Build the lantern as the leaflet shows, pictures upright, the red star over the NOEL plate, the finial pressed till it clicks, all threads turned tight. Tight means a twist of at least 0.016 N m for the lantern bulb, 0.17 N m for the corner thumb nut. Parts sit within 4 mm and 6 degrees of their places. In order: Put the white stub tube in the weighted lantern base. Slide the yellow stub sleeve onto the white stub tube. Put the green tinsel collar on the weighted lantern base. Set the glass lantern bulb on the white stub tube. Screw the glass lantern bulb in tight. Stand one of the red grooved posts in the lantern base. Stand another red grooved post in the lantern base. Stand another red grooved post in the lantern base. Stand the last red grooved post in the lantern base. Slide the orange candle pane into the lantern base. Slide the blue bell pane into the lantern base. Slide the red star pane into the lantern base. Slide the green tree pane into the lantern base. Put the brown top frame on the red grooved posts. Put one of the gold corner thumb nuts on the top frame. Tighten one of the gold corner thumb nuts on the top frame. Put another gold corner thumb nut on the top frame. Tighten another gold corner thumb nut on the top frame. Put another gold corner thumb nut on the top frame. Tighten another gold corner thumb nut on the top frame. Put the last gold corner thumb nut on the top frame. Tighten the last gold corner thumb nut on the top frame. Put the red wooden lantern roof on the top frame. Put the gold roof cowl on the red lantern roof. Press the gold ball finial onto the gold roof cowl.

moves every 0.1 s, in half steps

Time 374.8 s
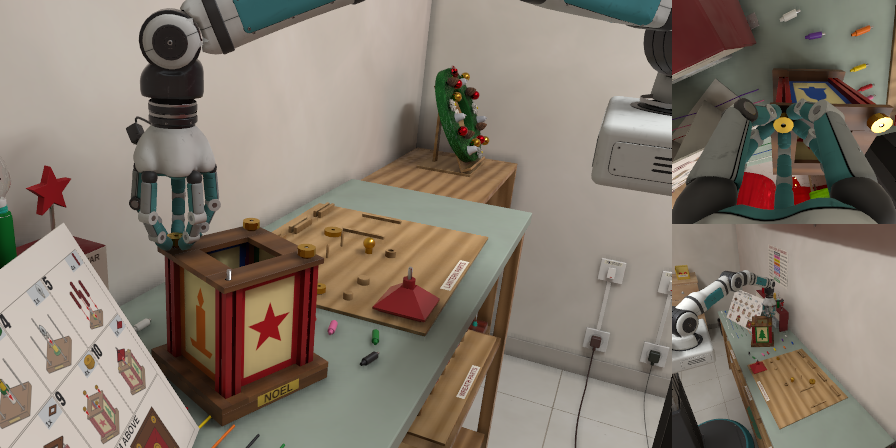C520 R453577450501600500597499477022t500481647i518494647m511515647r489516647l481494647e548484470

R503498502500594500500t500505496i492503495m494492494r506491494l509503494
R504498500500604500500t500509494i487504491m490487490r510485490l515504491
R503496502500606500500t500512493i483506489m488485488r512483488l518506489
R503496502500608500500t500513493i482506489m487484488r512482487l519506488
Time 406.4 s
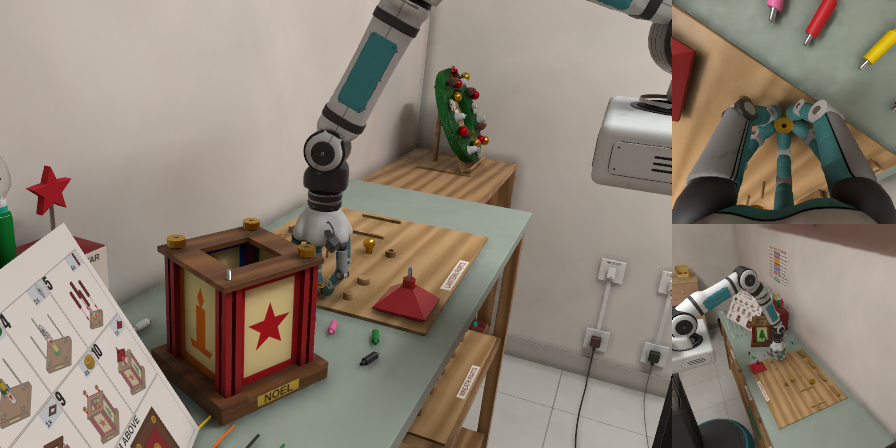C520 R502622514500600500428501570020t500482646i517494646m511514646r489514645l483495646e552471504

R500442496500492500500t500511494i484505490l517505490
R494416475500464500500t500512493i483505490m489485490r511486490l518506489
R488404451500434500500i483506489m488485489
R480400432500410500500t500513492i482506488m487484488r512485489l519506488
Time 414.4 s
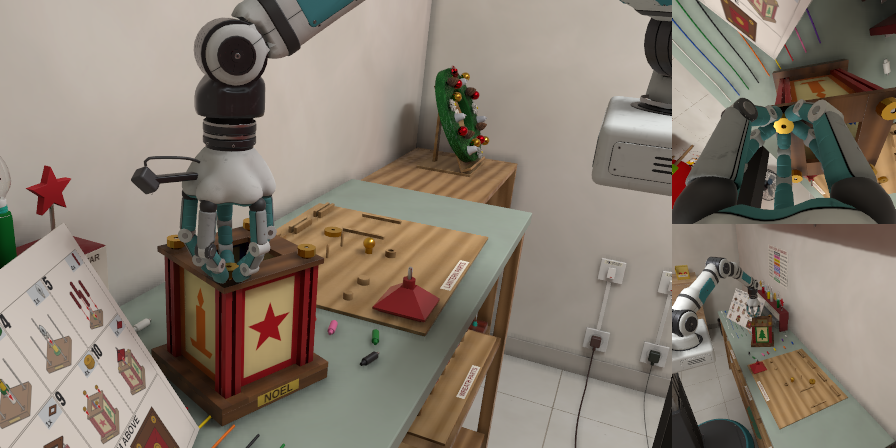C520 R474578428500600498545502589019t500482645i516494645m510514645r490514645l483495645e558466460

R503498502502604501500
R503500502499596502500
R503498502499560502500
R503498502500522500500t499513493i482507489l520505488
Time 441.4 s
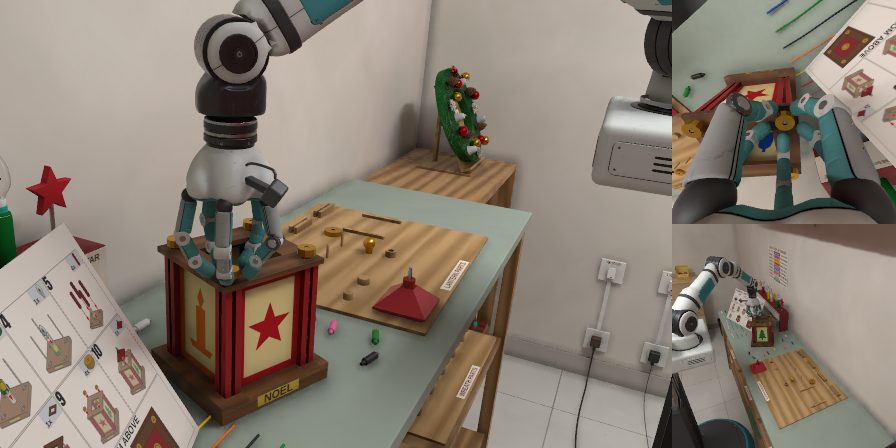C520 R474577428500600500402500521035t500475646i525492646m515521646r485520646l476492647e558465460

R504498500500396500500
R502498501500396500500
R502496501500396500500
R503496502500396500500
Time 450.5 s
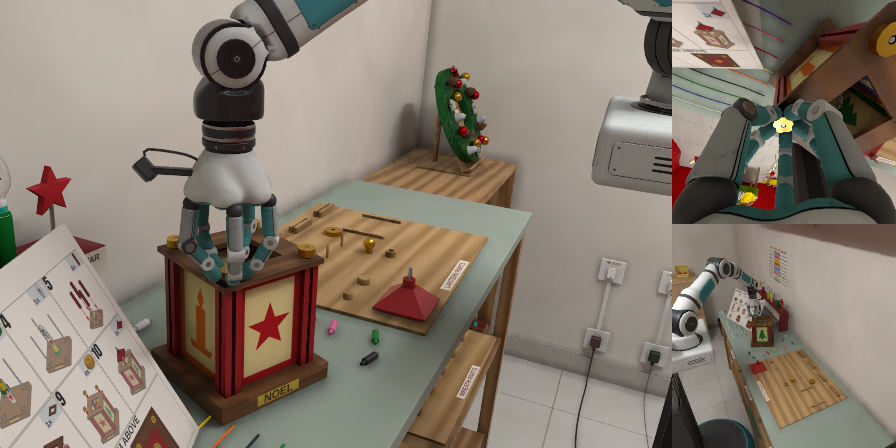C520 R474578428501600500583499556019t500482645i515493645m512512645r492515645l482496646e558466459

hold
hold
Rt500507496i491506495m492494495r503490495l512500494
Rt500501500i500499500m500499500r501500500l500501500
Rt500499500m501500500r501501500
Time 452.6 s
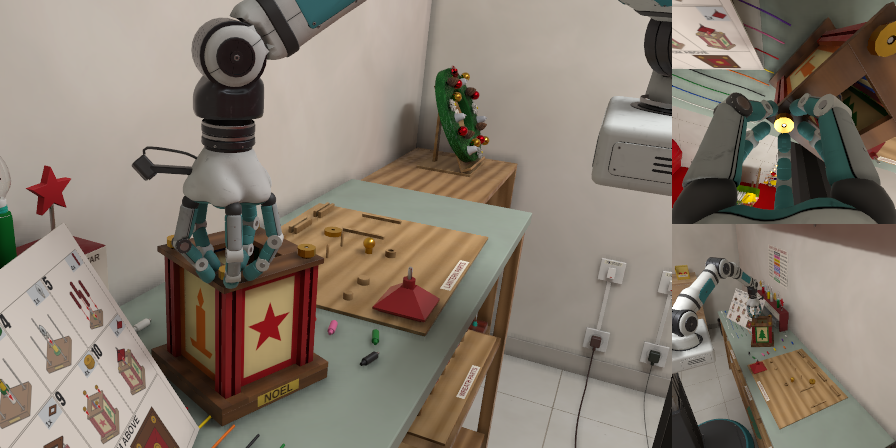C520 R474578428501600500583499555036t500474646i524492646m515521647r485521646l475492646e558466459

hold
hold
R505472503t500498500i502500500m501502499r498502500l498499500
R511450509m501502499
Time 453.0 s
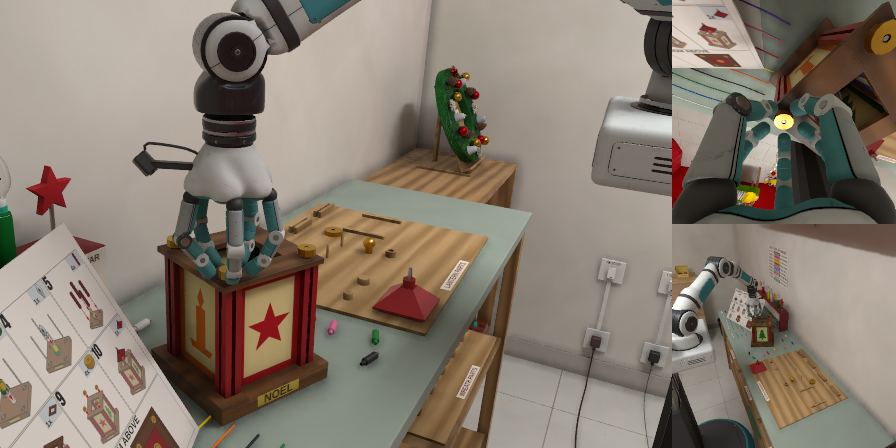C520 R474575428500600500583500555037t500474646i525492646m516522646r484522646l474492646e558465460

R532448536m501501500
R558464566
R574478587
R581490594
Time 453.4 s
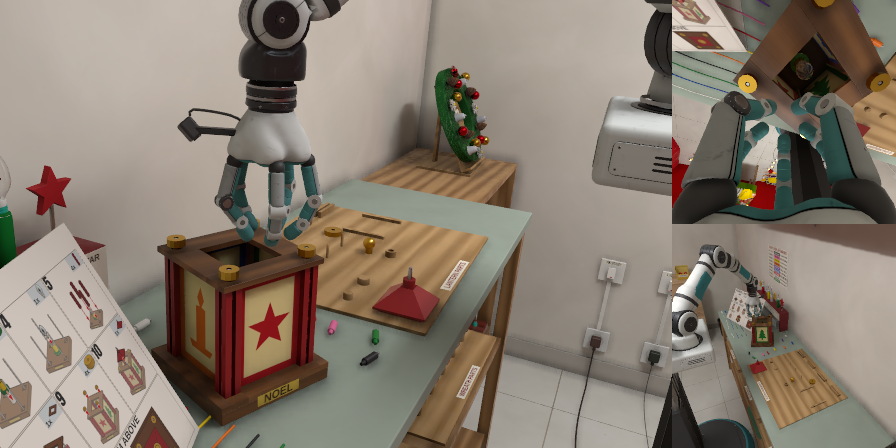C520 R486568442500600500583500555040t500472646i526492646m516523647r483523646l473491646e566450466

R585500596
R583508595
R581518594
R581528594
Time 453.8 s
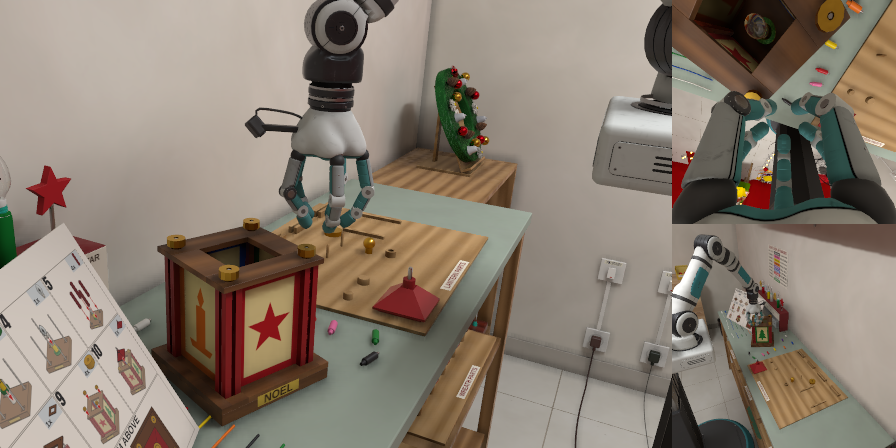C520 R504571462500600500583500555040t500472646i526492646m516522647r483523646l473491646e575438475

R578538592
R577544589
R575548588
R577548589
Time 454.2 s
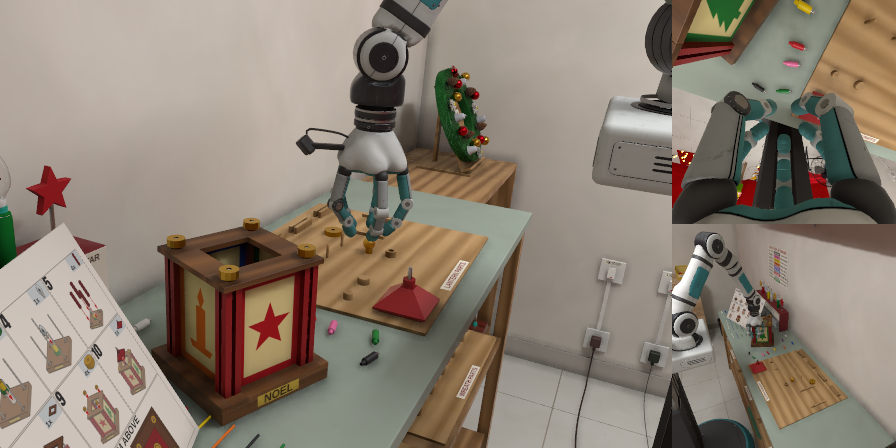C520 R520581481500600500583500555040t500472646i526492646m516522647r483523646l473491646e578435483

R577548589
R578544587
R575540585
R568540576
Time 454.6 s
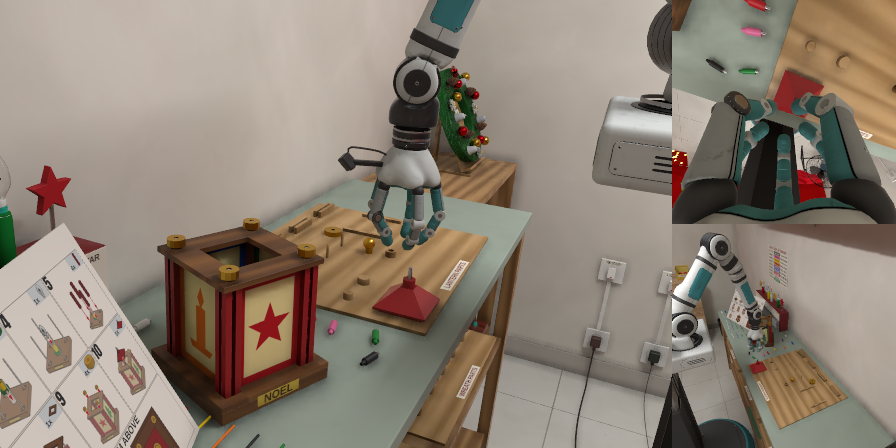C520 R536591499500600499583500555040t500472646i526492646m516522647r483523646l473491646e578435493

R546542551
R522540525
R509526508
hold
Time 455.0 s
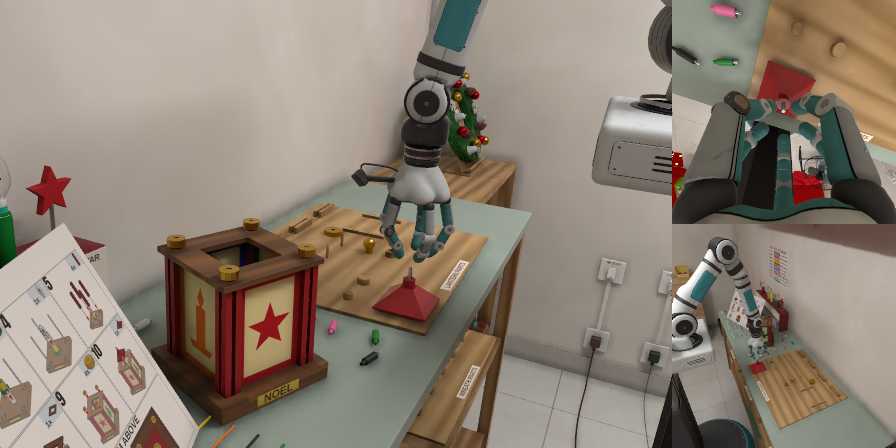C520 R541598504501600500583500555040t500472646i526492646m516522647r483523646l473491646e574439498

hold
hold
hold
hold
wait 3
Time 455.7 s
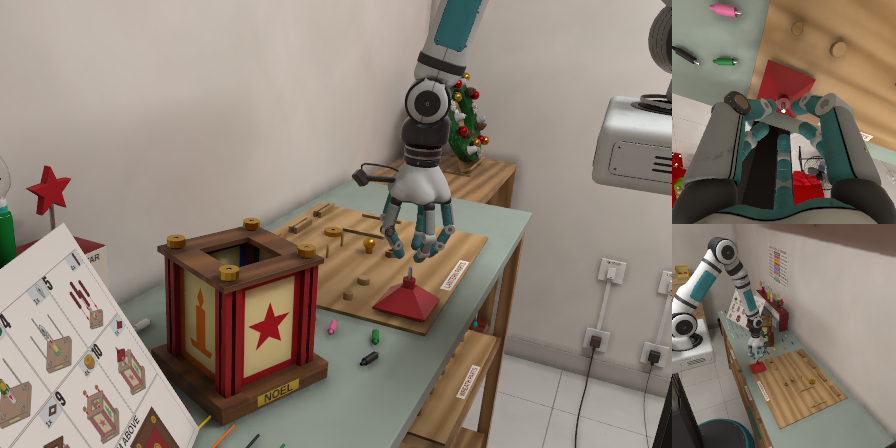C520 R541598504501600500583500555040t500472646i526492646m516522647r483523646l473491646e574439498

R502516501
R502536501
R502548501
R502546501
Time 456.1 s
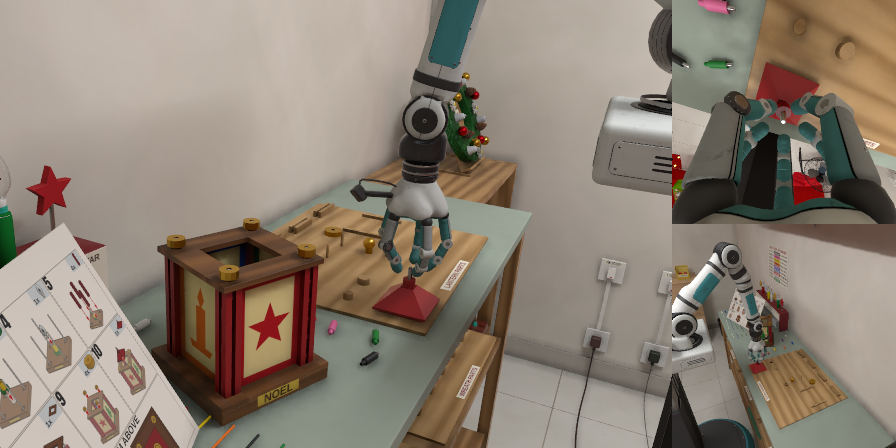C520 R540606504501600500583499555040t500472646i526492646m516522647r483523646l473491646e569444499

R504540500
R504532500
R502518501
hold
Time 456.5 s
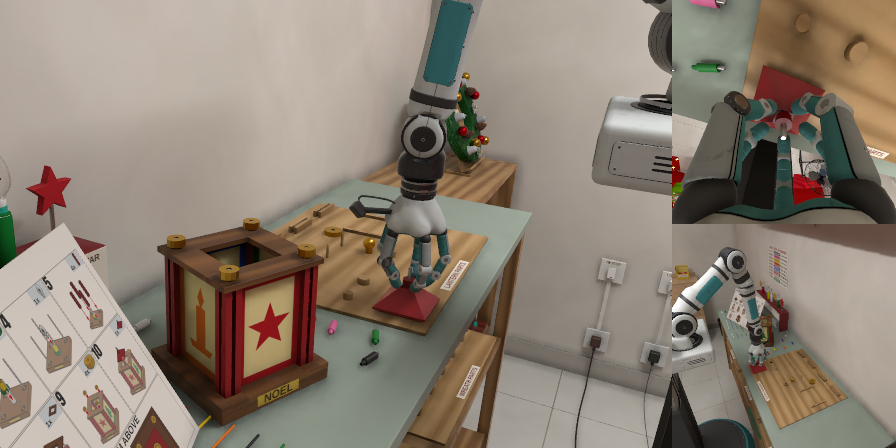C520 R541612504501600500583499555040t500472646i526492646m516522647r483523646l473491646e564450500

hold
hold
Rt500503500i497501500m498497500r502498500l503501500
Rt500506500i494502500m496494500r504495500l506502500
Rt500509500i491503500m494492500r506492500l509503500
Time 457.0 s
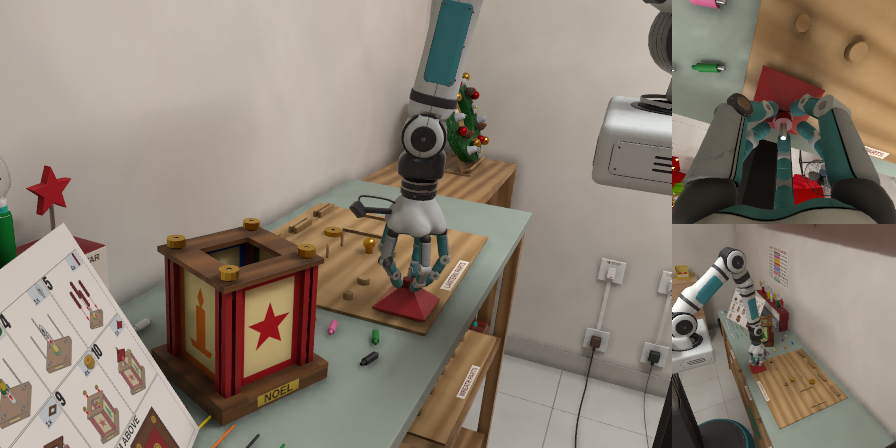C520 R541612504501600500583499555035t500475646i524492646m515520647r485521647l475492647e564450500

Rt500511500i489503500m493491500r507491500l511504500
Rt500502499i497501498m497497498r502497498l504501498
Rt500507497i489503495m493490494r506491495l511504495
Rt500512493i484505490m489485489r510485490l517506490
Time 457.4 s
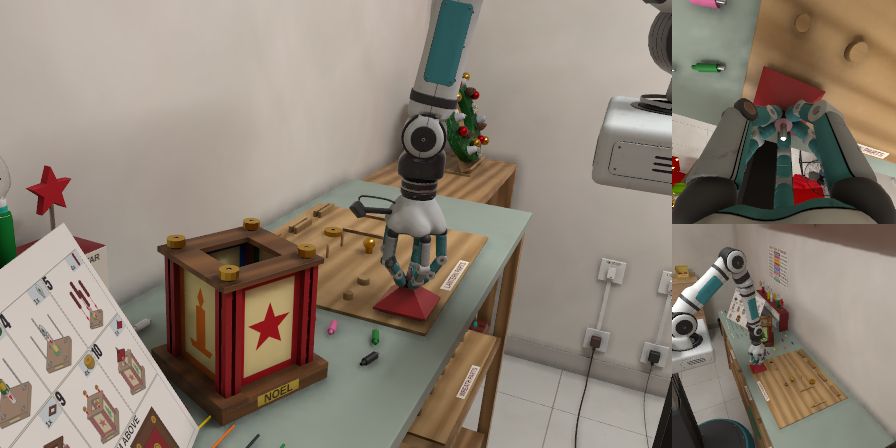C520 R541612504501600500583499555018t500483645i515495645m510513645r490514645l483494646e564450500

R502494501t500515492i480506488m487483488r512483488l520507488
R502474501i482506489m488484488
R499450497500498500500t500509495i489504493m492490493r508490493l513504492
R479428480500488500500
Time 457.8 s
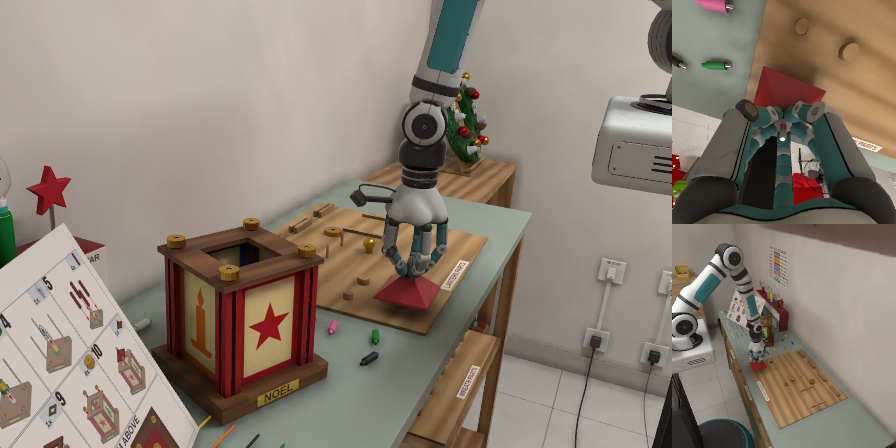C520 R540605503501600500583499556016t500484645i514495645m509512645r490513645l484495646e567446499

R457416462500476500500i488504493m491489493r509489493l514504492
R440414449500468500500t500511494i485505491m490487491r510487491l516504490
R432418442500464500500t500512493i483506490m488485489r511485490l518505489
R430418441498462499500t500513492i482506489m488484488r511484488l519505488
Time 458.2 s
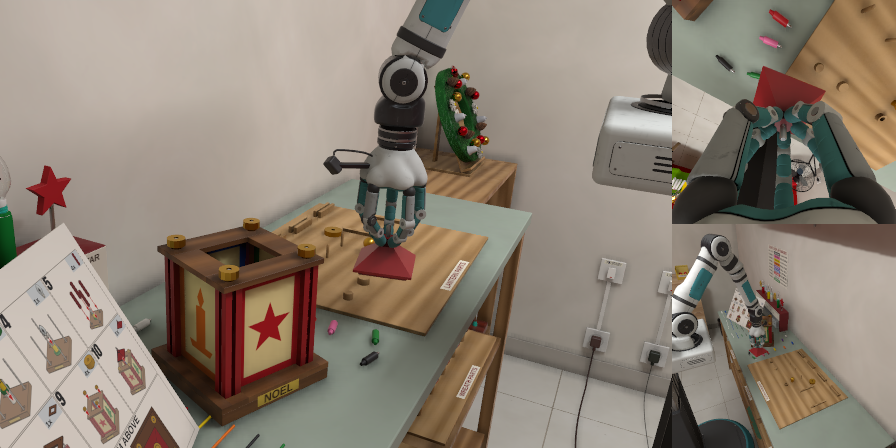C520 R526587492500600501567499575016t500484645i514495645m509512646r490513645l484495645e576437491

R432416442498464499500
R434416443500464500500m488485488
R432416442499464502500
R430420439497462501500
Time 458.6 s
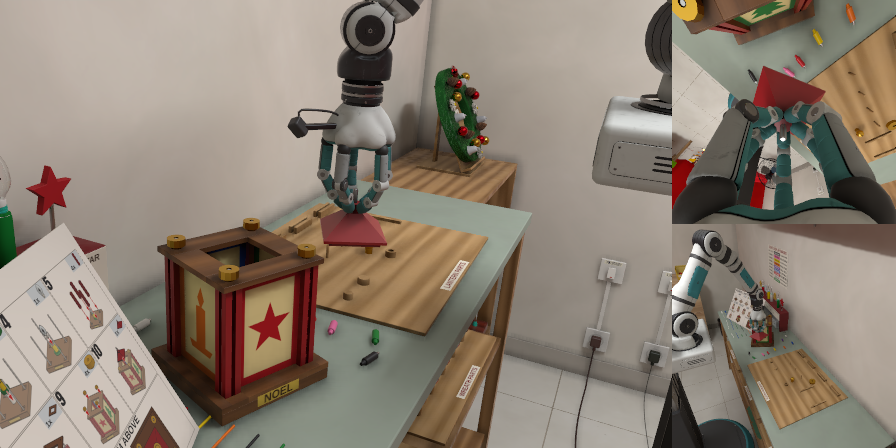C520 R511570479500600500544500590016t500484645i514495645m509512645r490513645l484495645e581433484

R424428436498460499500
R419444432500458500500
R415458428500454500500
R411474423500452500500
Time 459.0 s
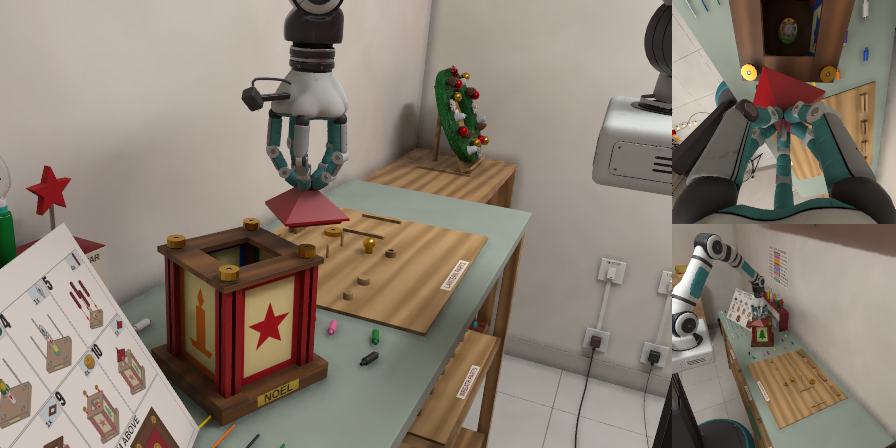C520 R493559464501600501512499599016t500484645i514495645m509512645r490513645l484495645e576437479

R410488424499452502500
R416502430499456502500
R430512441499462502500i482506488r512485488
R459528463499478502500
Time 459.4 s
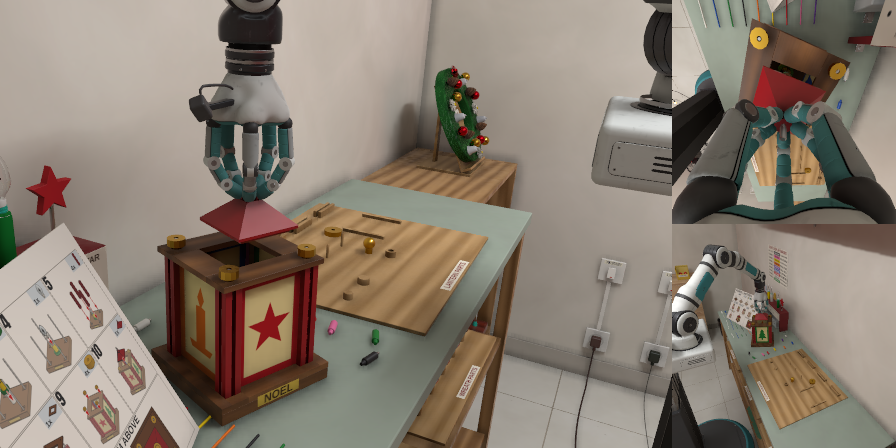C520 R475560450501600501482499598016t500484645i514495645m509512645r490513645l484495645e565450472

R488536488499492502500
R502524501
R505506503
hold
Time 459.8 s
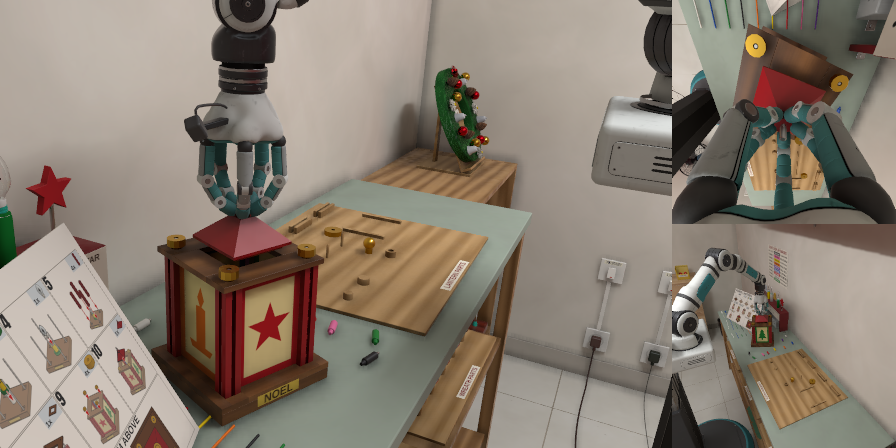C520 R475565450500600501481499598016t500484645i514495645m509512645r490513645l484495645e562454470

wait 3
Ri482505488m488486489r512486489l520504488
hold
hold
R502504501500502500500
R500508500500504500500
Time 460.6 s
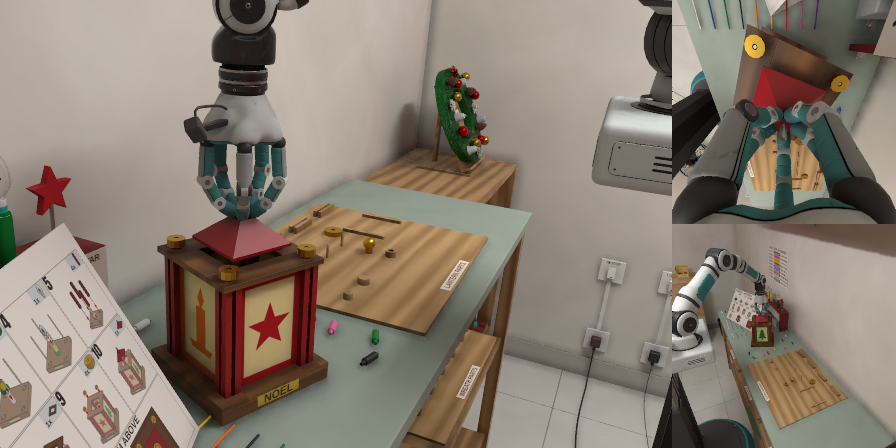C520 R475566450500600501482499598016t500484645i514495645m509512645r490513645l484494645e562454470

R500508500
R503504499
R504504500
R504508500
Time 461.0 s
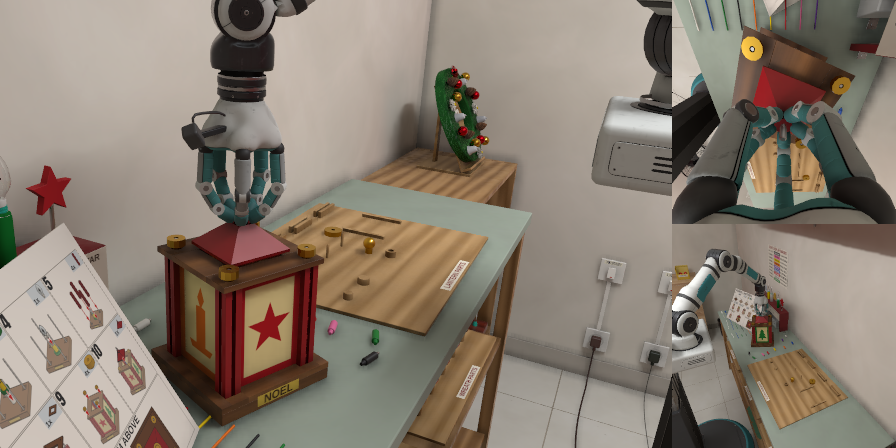C520 R474568449500600501483499598016t500484645i514495645m509512645r490513645l484494645e561455470

R503510502
R503508502
R502502501
hold
hold
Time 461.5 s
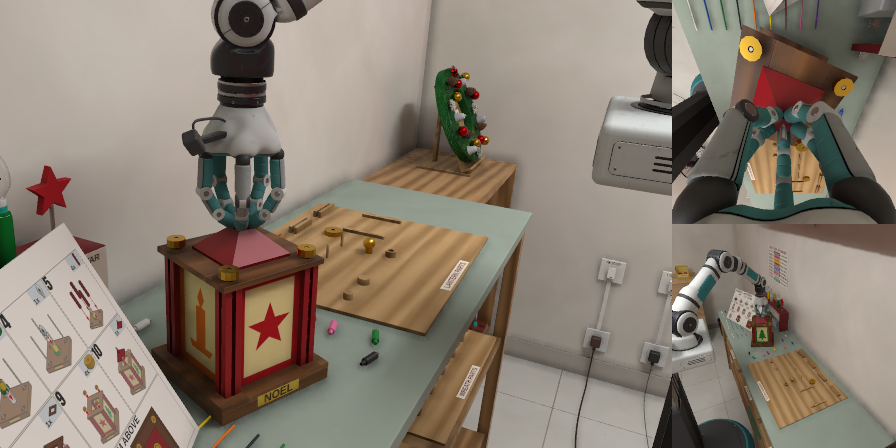C520 R474569449500600501483499598016t500484645i514495645m509512645r490513645l484495645e561456470

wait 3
R503502502t500507497i490503495m494493495r506492495l510502495
Rt500499500i499500500m500499500r500499500l501500500
Ri501500500m500501500r500501500l499500500
Rm500501500r500501500
Rt500500499i501500499m500501499l500500499
Rt500499500m501501500r500501500l499500500
Rt500495500i505498500m503504500r497504500l496498500
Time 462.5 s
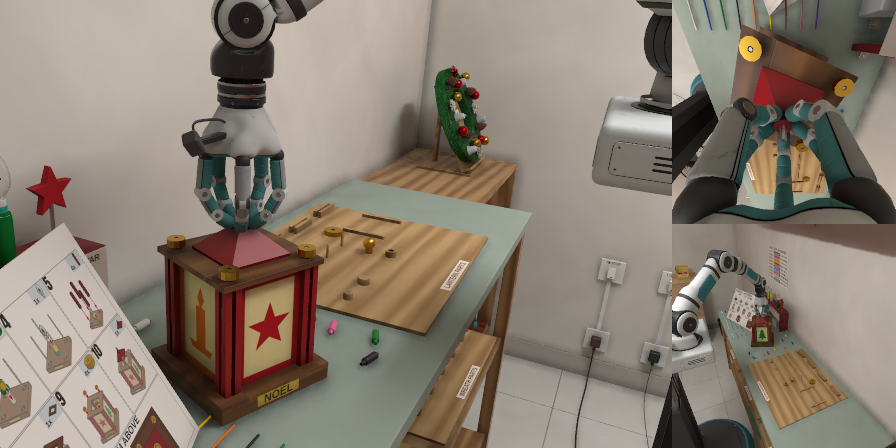C520 R474570450500600501483499598021t500482645i516495645m510514646r489515646l482494645e561456470

R503494502t500489501i511496501m507509500r494509500l490496501
R502474501t500487501i514496502m508511501r492511501l484495501
R504448505t500488501i513496502m508511501r493510501l486496501
R509426524m505507501l492498501
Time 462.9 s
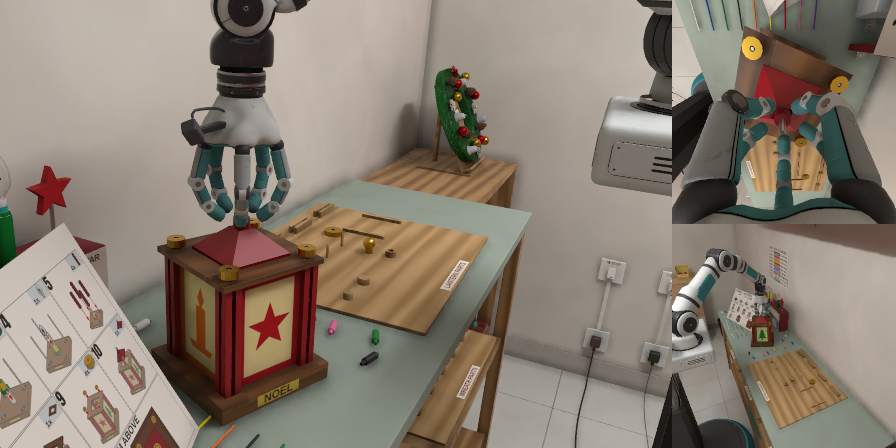C520 R474565450500600501483499598046t500469646i528491646m518524646r482525647l469490646e562453471

R517424550r498503500l498499500
R522460583498498499500
R525504609498496499500
R527536617
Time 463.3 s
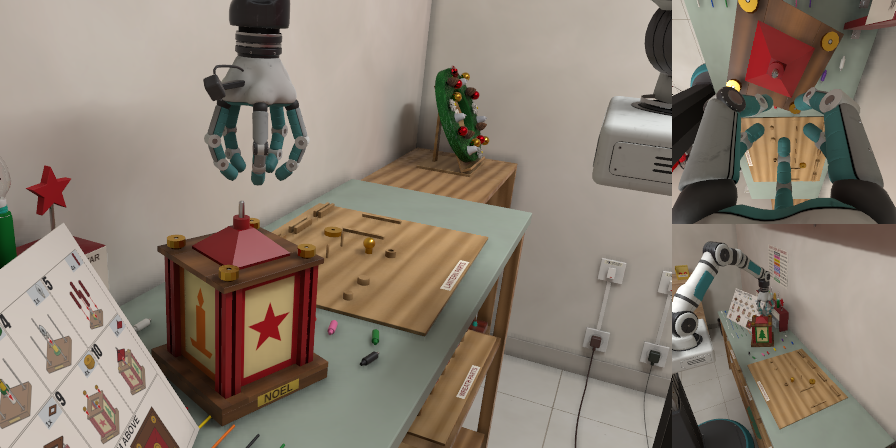C520 R478557466500600500481500598053t500465646i533489647m520528647r480528647l467489646e567445478

R528548613500496500500
R527554610
R528554613502496501500
R528552613
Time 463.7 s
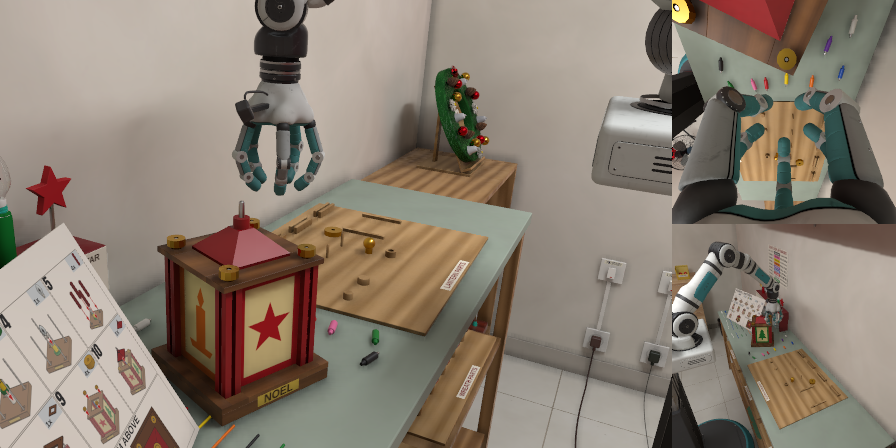C520 R484568490500600500479500598053t500465646i533489647m520528647r480528647l467489646e567445489

R528550613500496500500
R528548613
R528546615502498501500
R528546615502496501500
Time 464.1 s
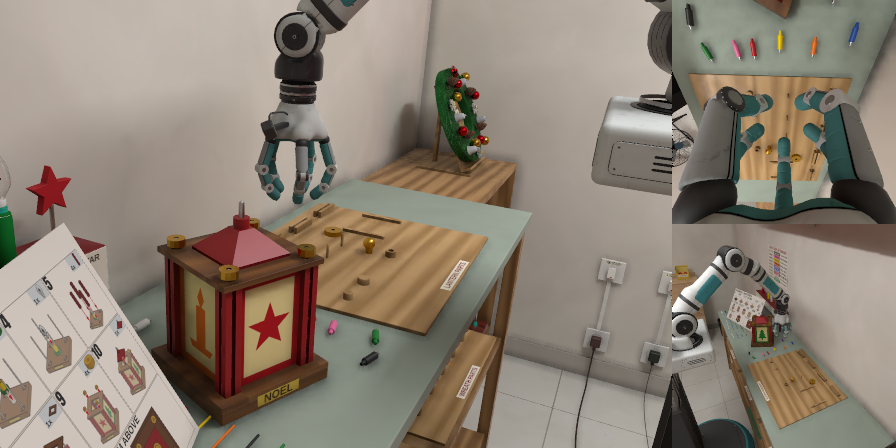C520 R490579514500600499477501597053t500465646i533489647m520528647r480528647l467489646e565449500

R529546614
R527546614502496501500
R527546614
R529546614500496500500
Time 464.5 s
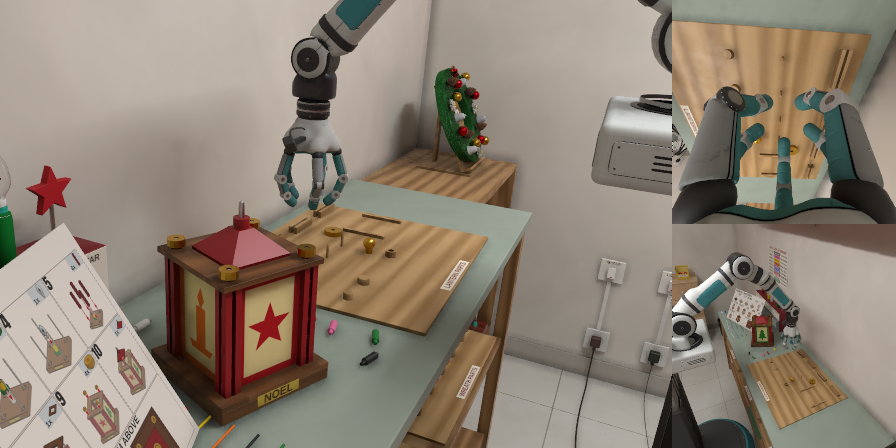C520 R495589538500600500474500596053t500465646i533489647m520528647r480528647l467489646e564455513

R529546614
R527546614502498501500
R527546614502496501500
R528544615
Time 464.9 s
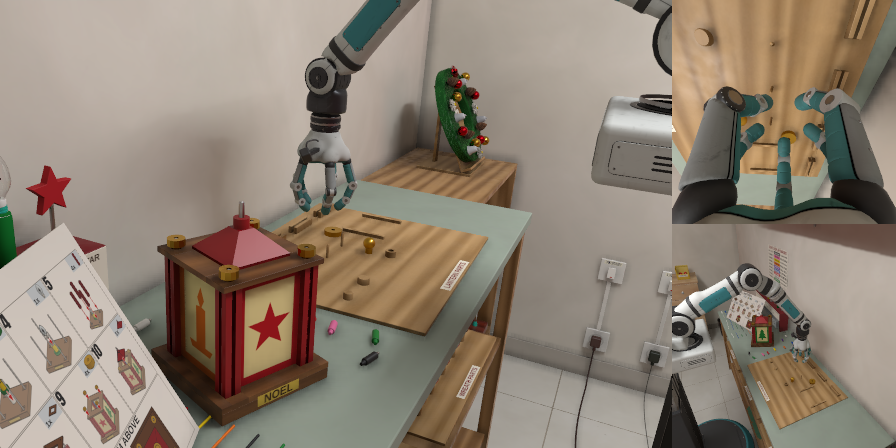C520 R500598560500600499472501596053t500465646i533489647m520528647r480528647l467489646e564465527

R528542615502496501500
R527540610
R524542599502498501500
R516544566
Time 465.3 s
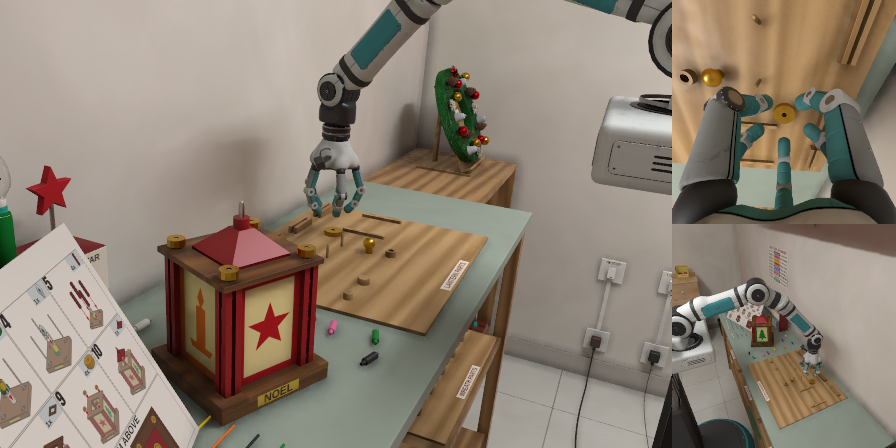C520 R507609586500600499469501595053t500465646i533489647m520528647r480528647l467489646e566478540

R509542531
R503526507503498499500
hold
R501496498500500500500
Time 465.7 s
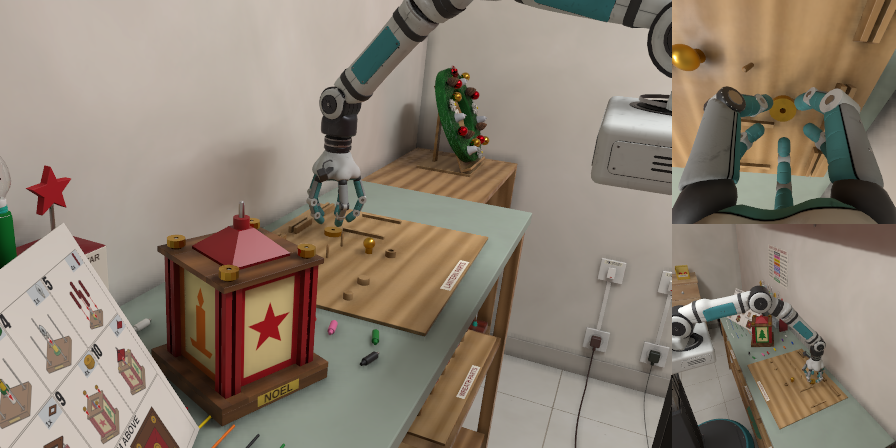C520 R508615590500600500468500595053t500465646i533489647m520528647r480528647l467489646e566484542

hold
hold
hold
hold
R499498497
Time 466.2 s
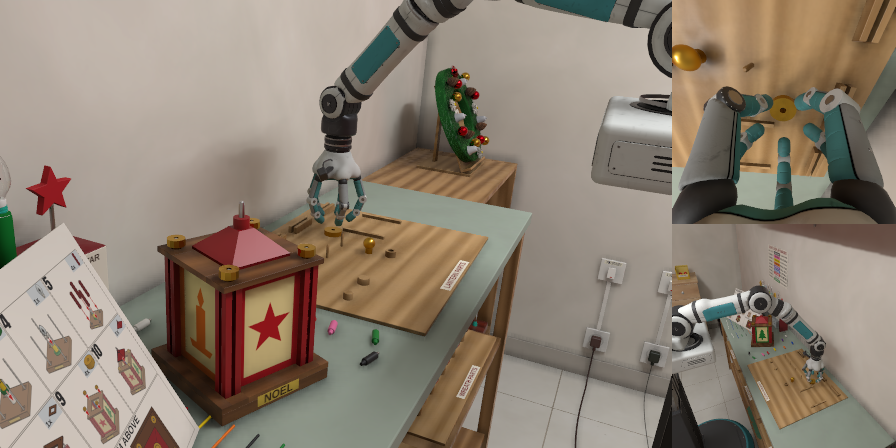C520 R508615590500600500468501595053t500465646i533489647m520528647r480528647l467489646e566484542

hold
R499500497
hold
R503498499
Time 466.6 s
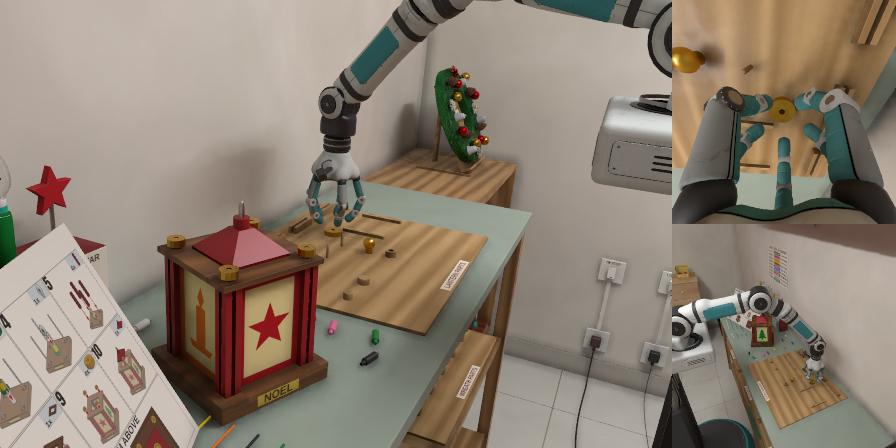C520 R507615590500600500468501595053t500465646i533489647m520528647r480528647l467489646e566484542

hold
hold
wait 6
R503516499
R503532499
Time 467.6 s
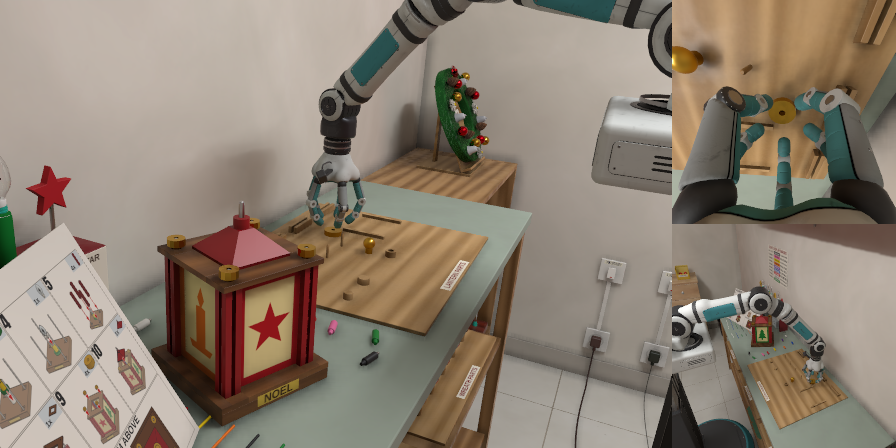C520 R508618590501600500468501595053t500465646i533489647m520528647r480528647l467489646e566485542

R503538499
R499530502
R503518499
hold
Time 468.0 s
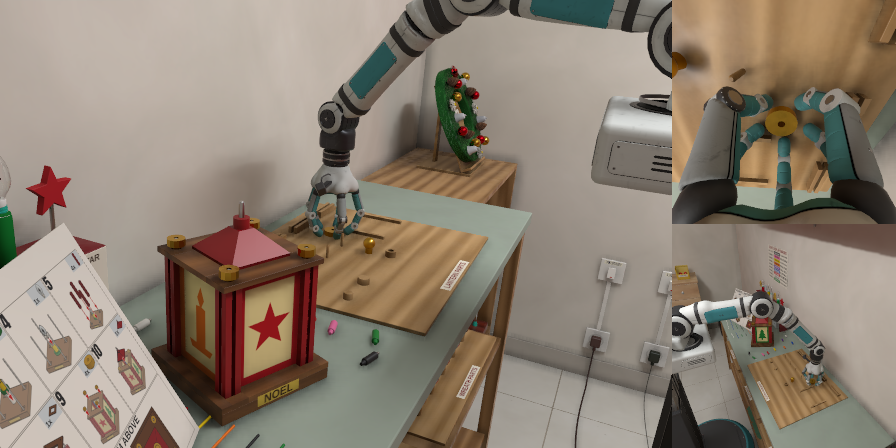C520 R507623590500600500468500595053t500465646i533489647m520528647r480528647l467489646e565491543

R503500499
hold
Rt500501500i498501500m499499500r501499500l501501500
Rt500505500i495502500m497496500r503496500l504502500
Rt500508500i492503500m495493500r505493500l507503500
Rt500511500i490503500m493491500r506491500l510503500
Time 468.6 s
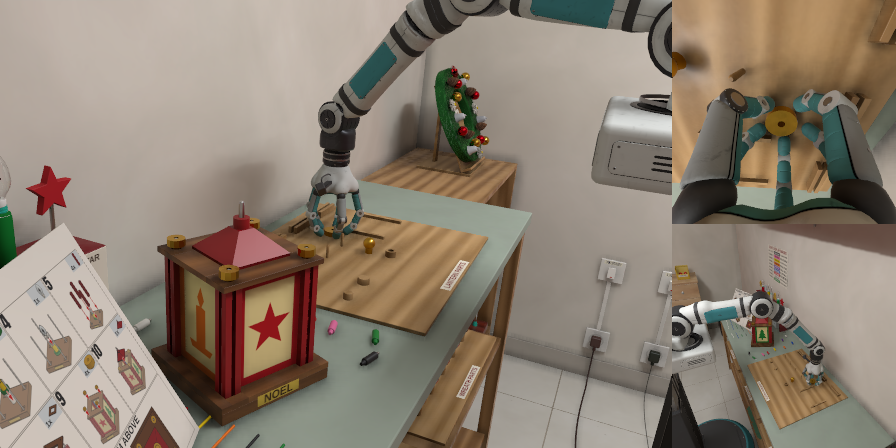C520 R507623590500600500468500595045t500470647i529491647m518525647r482525647l470491646e565491543

Rt500505500i495502500m497496500r503496500l506502500
Rt500505500i495502500m497496500r503496500l504501500
Rt500503498i496502498m497496498r503496498l503501498
Rt500507497i490503495m494491495r506491495l509503496
R503496499t500511495i485505492m490487492r510486492l515505493
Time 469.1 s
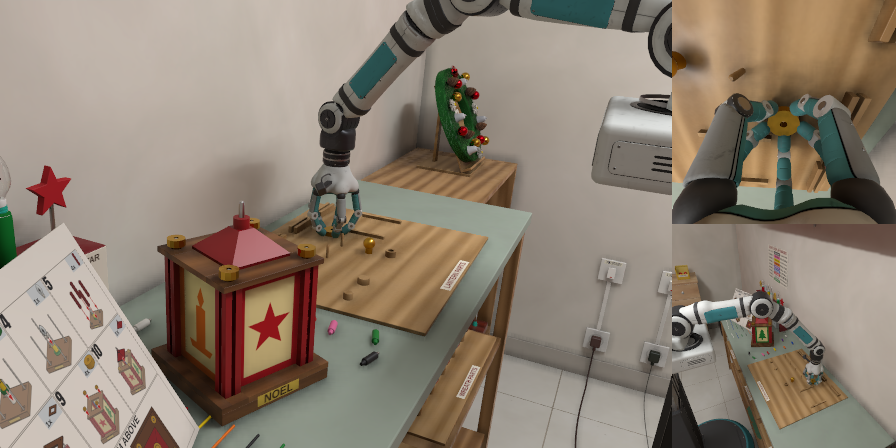C520 R507623590500600500468500595035t500475647i524492647m515520647r485521647l475492646e565491543

R502474497t500511495i485505492l515505493
R501448491
R493430465l514505493
R487426433r509487492
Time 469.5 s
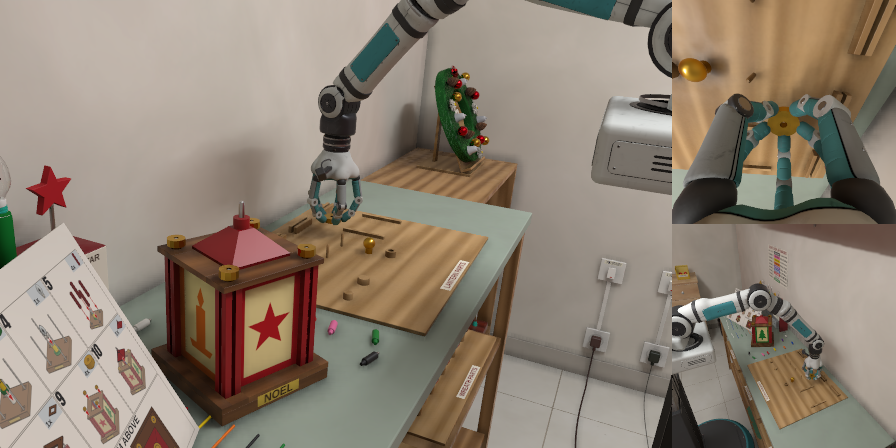C520 R506612585500600500468500595034t500475646i523493646m514520646r485521647l476492646e566482541

R481436404
R479448389
R476454385
R475450387
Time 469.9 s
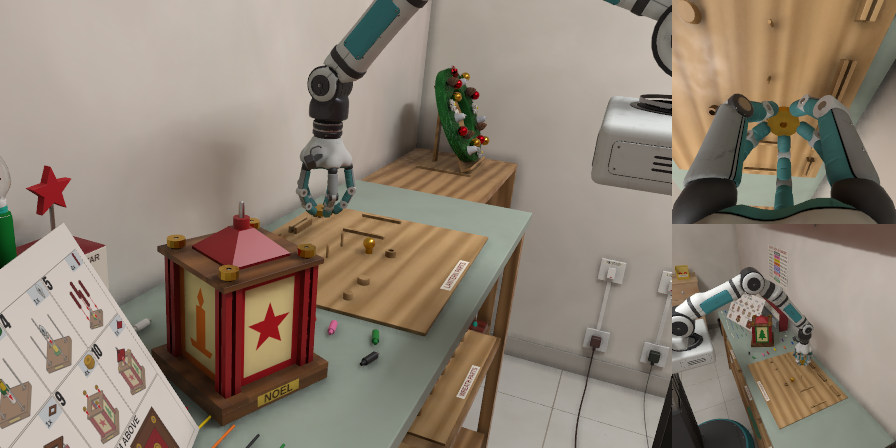C520 R501601562500600500468500595034t500475646i523492646m514520646r485521646l476492646e564467528

R477448388
R477448388
R477450388498498499500
R477448388
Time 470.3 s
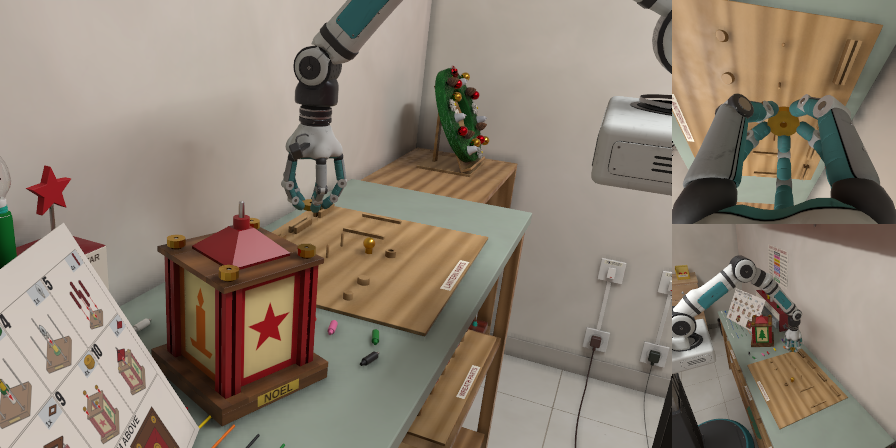C520 R495591538501600500468500595034t500475646i523492646m514520646r485521646l476492646e563457514

R477448388
R477448388
R479448389i486504493m492487493l514506493
R479448389
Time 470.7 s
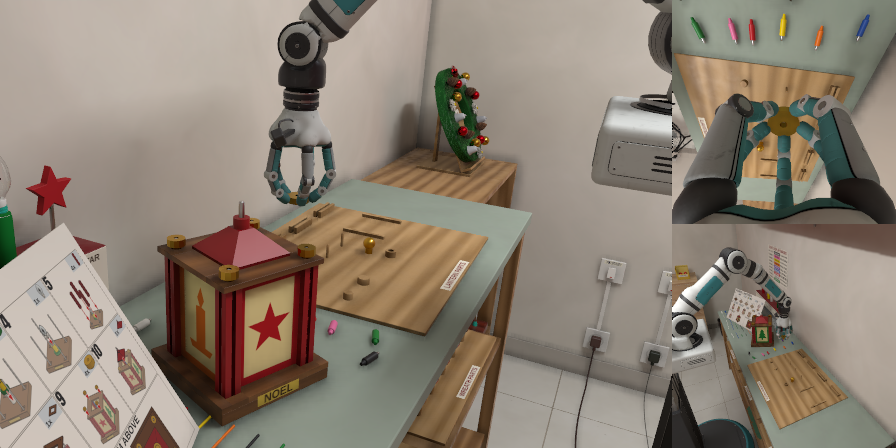C520 R489580514501600500468500595034t500475646i523492646m515520646r485521646l476492646e564450501

R479450389
R477448388499498502500
R479448389
R479448389
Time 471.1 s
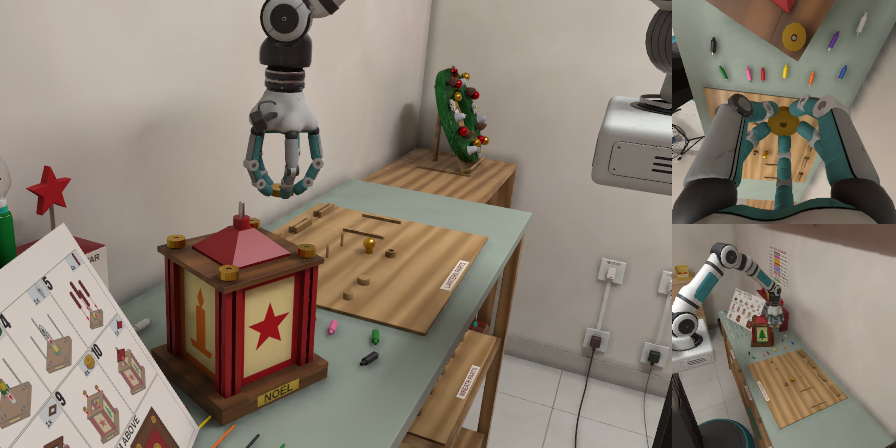C520 R484569489500600500467500594034t500475646i523492646m515520646r486521646l476492646e566446489

R479450389498500499500
R476448389
R478446390
R479446392
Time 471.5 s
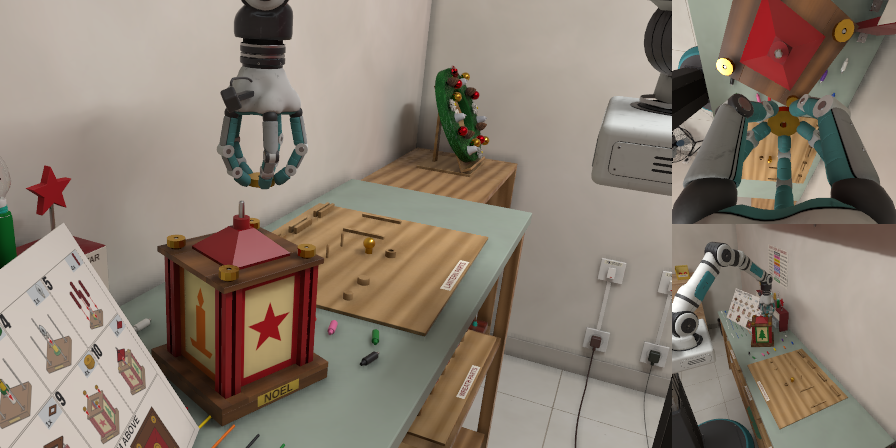C520 R478558465501600500467500594034t500475646i523492646m515520646r486521646l476492646e567446479

R481456397r508486493
R483474408
R490506443
R498532480
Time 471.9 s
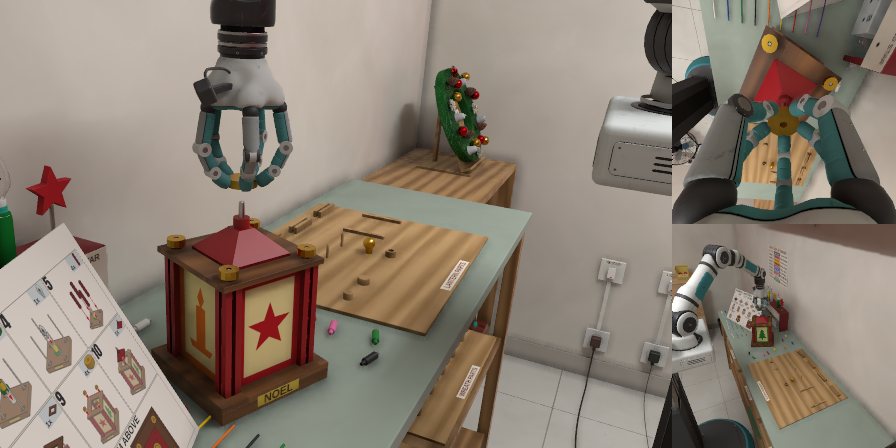C520 R475555449501600500467500594034t500475646i523492646m515520646r485521646l476492646e565450471

R502526501
R502508504499498502500
hold
hold
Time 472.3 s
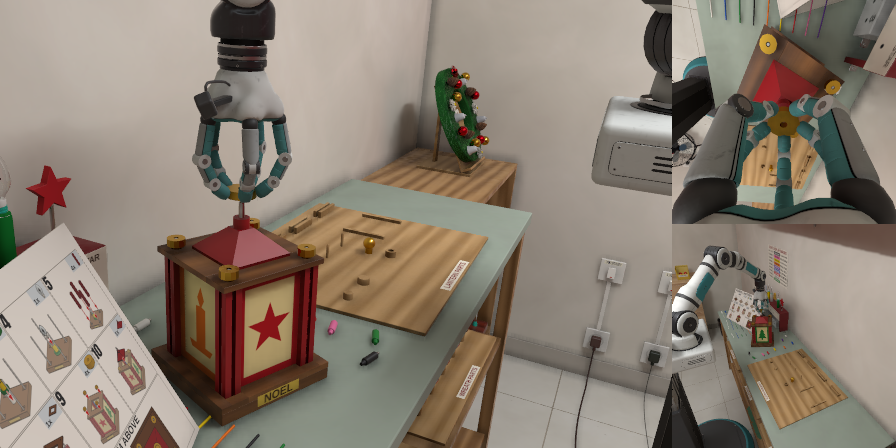C520 R474559449500600500466500594034t500475646i523492646m515520646r485521646l476492646e564451471

hold
hold
R503498502
hold
hold
R503496502
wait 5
R503502502
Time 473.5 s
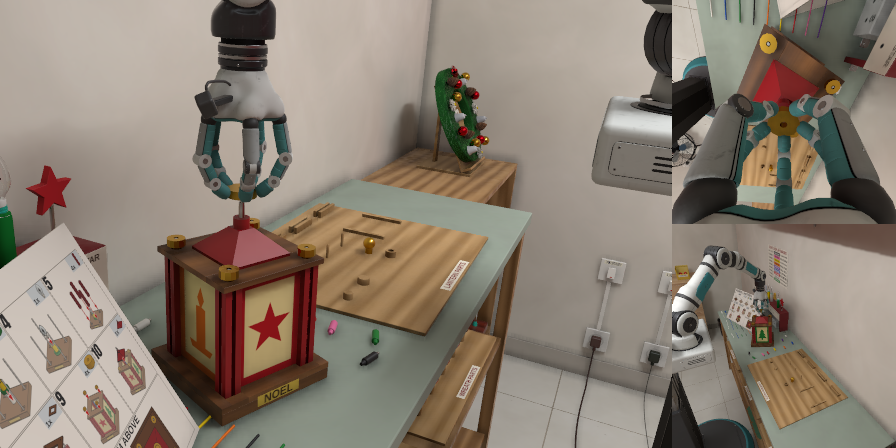C520 R474558449500600500466500594034t500475646i523492646m515520646r485521646l476492646e564451471

R503506502
R503506502t500511495i487505494m491488493r507486493l514505493
R502504501
R503506499
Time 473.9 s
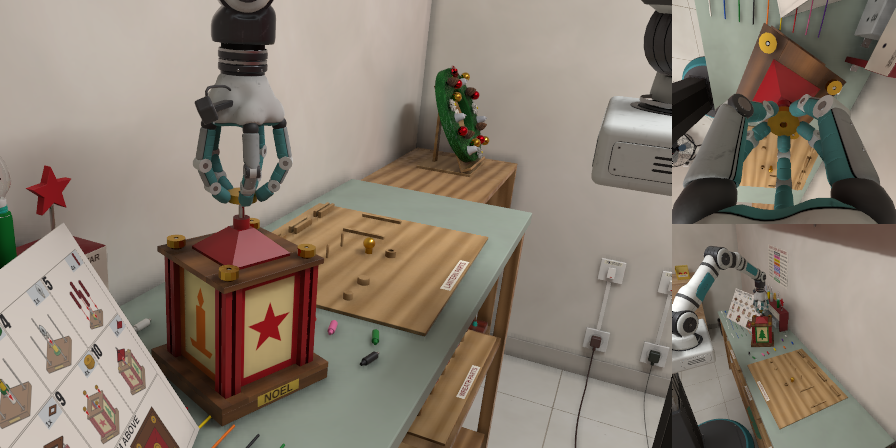C520 R474560450500600500466500594034t500475646i524493646m514520646r485520646l476492646e564452471

R504508500
hold
hold
hold
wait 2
